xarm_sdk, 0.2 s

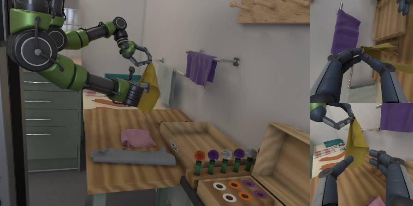R 405 121 222, 58 81 -8, 81 -58 0, 36, tips 0 -27 146, 12 26 147, -12 26 147. L 461 257 315, 80 -47 -37, -45 -8 -89, 0, tips 0 5 141, 12 -7 144, -12 -7 145. Camera 199 -919 455, 25 93 -28, 97 -23 10
right.set_servo_cartesian([405.4, 121.1, 222.3, 178.8, -85.5, 55.6])
right.set_gripper_position(245)
right.move_thumb(0.0, -27.4, 145.9)
right.move_index(11.5, 26.0, 146.7)
right.move_middle(-11.5, 26.0, 146.6)
left.set_servo_cartesian([460.6, 256.6, 315.0, -112.4, -15.8, -114.0])
left.set_gripper_position(0)
left.move_thumb(0.0, 5.0, 141.4)
left.move_index(11.5, -6.9, 144.3)
left.move_middle(-11.5, -6.9, 144.6)

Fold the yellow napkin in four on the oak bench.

right.set_servo_cartesian([403.4, 131.8, 224.2, 180.5, -88.0, 45.8])
right.set_gripper_position(254)
right.move_thumb(0.0, -28.3, 145.9)
right.move_index(11.5, 27.0, 146.7)
right.move_middle(-11.5, 27.0, 146.6)
left.set_servo_cartesian([466.1, 250.4, 318.4, -112.1, -15.6, -109.6])
left.move_thumb(0.0, -3.1, 137.4)
left.move_index(11.5, 0.6, 141.2)
left.move_middle(-11.5, 0.9, 141.3)
